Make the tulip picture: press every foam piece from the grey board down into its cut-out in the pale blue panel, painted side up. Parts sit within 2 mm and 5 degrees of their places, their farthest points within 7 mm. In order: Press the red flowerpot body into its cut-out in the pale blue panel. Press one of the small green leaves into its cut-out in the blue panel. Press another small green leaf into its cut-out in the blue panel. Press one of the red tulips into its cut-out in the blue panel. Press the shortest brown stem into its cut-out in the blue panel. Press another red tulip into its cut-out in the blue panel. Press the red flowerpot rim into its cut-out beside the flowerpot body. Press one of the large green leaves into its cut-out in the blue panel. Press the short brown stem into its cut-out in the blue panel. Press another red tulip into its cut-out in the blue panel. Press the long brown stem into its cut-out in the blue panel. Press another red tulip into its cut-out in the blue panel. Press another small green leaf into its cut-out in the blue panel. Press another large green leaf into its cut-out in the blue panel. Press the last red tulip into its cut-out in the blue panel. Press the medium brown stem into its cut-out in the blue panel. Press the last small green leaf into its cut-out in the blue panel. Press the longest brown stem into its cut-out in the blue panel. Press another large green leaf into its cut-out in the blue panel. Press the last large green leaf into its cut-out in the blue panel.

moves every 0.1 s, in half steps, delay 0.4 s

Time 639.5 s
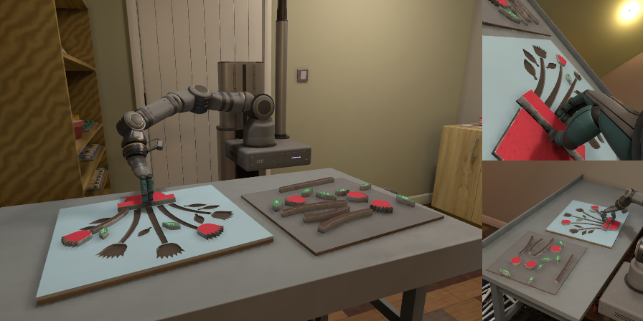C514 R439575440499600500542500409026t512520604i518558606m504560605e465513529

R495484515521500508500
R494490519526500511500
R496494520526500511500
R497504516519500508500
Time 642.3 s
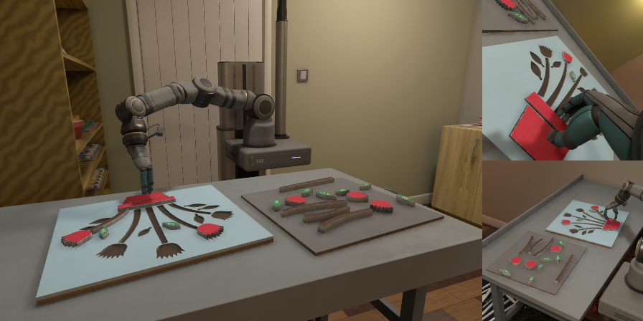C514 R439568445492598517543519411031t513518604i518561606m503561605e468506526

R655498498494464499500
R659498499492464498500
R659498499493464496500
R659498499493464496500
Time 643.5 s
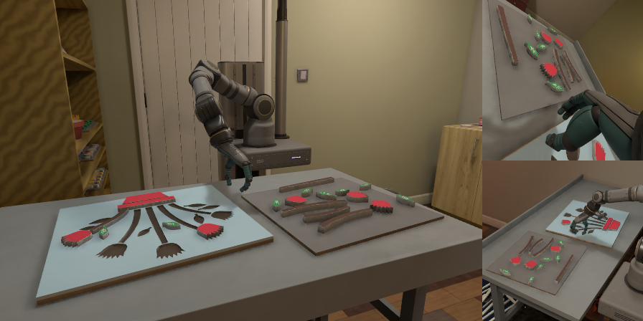C514 R506567443490600501583508444038t512514604i518564606m503565605e474492527

R658498497493464495500
R658498497495464493500
R658498497495464493500
R656498496495464493500
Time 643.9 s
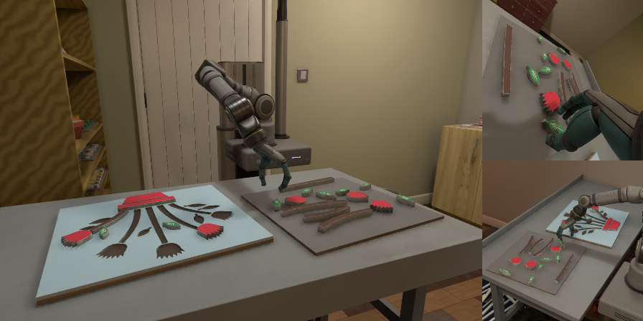C514 R531567443493600496592505462038t512514604i518564606m503565605e479493519

R655498498495464493500e572538437
R655498498495464493500e580542438
R657498499495464493500e589546440
R655500498495464493500
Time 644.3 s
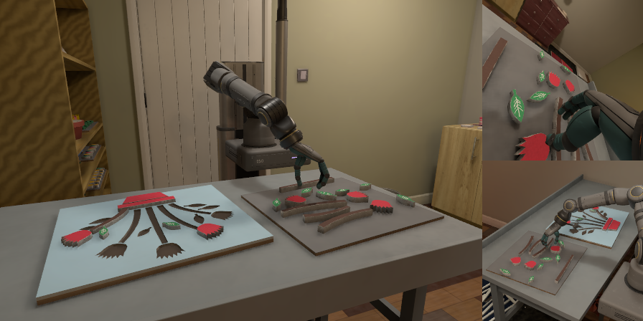C514 R555567442497600492598501480038t512514604i518564606m503565605e488496510

R656504496498464491500
R654510496498464491500
R649520497498466491500
R637528499497468493500
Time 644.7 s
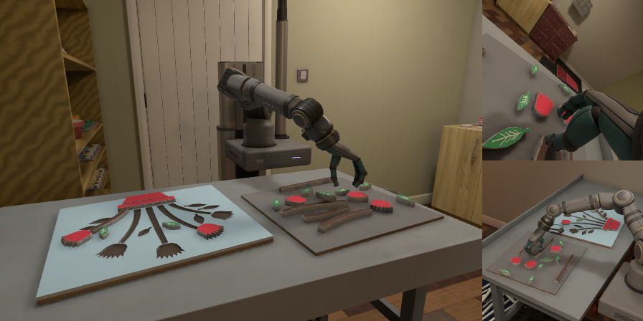C514 R580567441502599490600497500038t512514604i518564606m503565605e502503500

R610530500497474493500
R580526500497480495500
R547518499
hold
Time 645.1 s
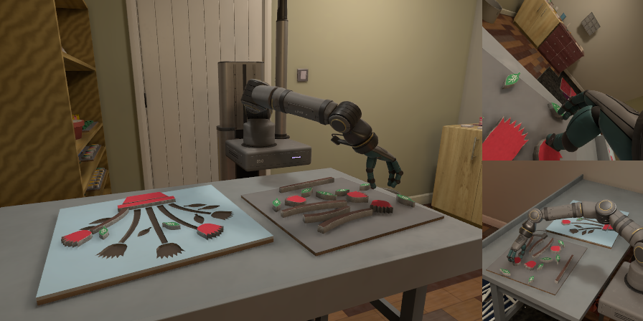C514 R603569441509599491598493519038t512514604i518564606m503565605e522513494

hold
hold
hold
hold
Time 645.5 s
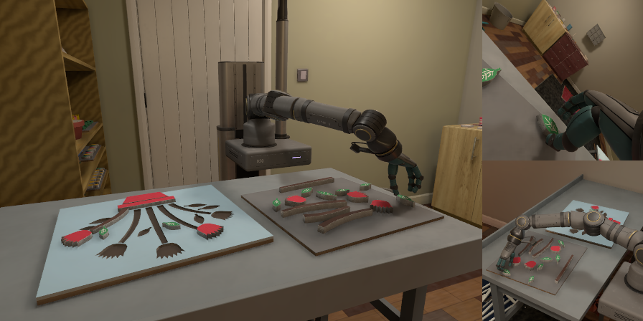C514 R614573441511599490596492528038t512514604i518564606m503565605e535519495

hold
hold
hold
R498498502
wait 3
R498500500
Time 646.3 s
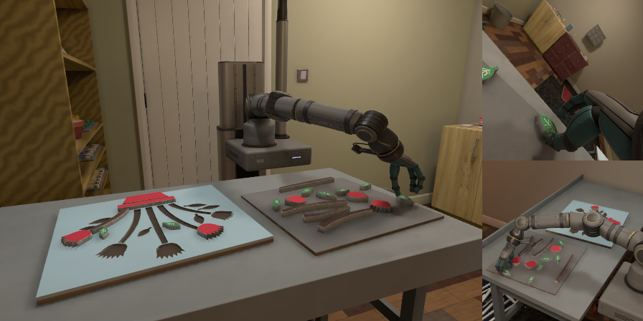C514 R614573441511599490596492528038t512514604i518564606m503565605e535519495

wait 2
R498508500t500506500i500494500m500494500
R500516502i500489500m500489500
R500522502i500494500m500495500
R500524502t500504500i500494500m500494500
R500522500t500504500
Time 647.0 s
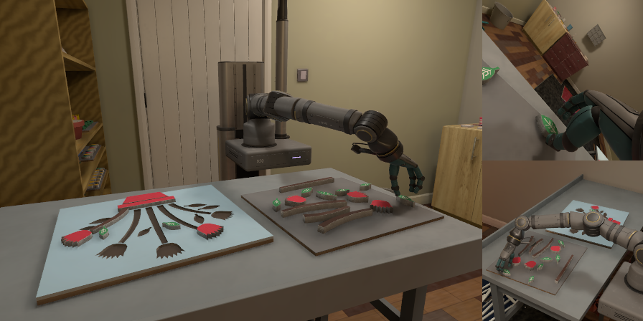C514 R614573441511599490596492528037t512515604i518564606m503565605e534519495

R500516500502500500500t500504500
R500510500t500501499i500497499
Rt500502499i500497499m500499499
Rt500503499i500496499m500498499
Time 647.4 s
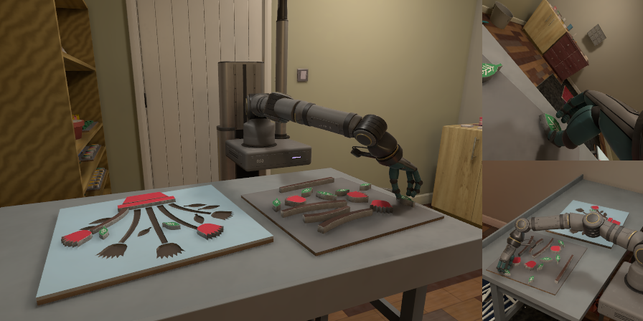C514 R614576441511599490596492528022t513521604i518555606m503556606e535521495

Rt501504500
hold
R498500500
hold
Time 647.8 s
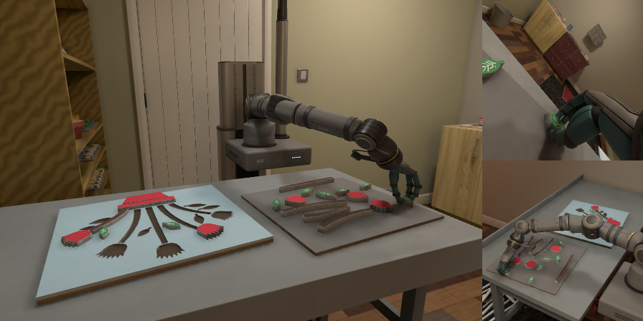C514 R614578441511599491596492528019t512522604i518553605m503554605e536522495

hold
R498486500
R494470499
R478444498500508500500
R453430499500516500500
R417434498498528500500e382434499
R386454498500536498500e359434511
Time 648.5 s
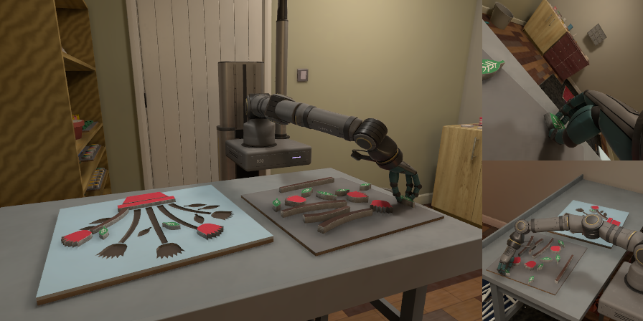C514 R614576441511599491596492528018t513523605i518552605m503553605e535521495

R364474497500540498500e355440522
R356488498500542498500e364440536
R354496497500542500500e377448545
R354500497502542500500
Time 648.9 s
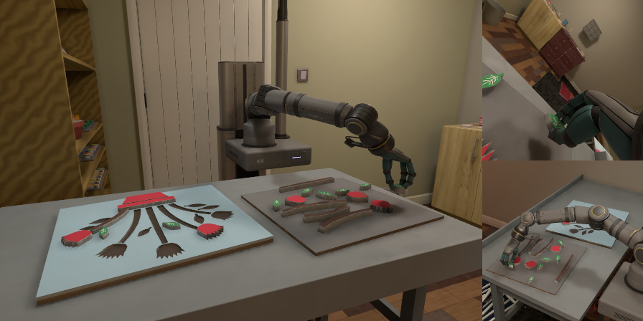C514 R604567440510599489598492516017t513523605i518552605m503553605e521511495

R352500495502542500500
R352500495502542500500
R352500495500542500500
R354500495500542500500
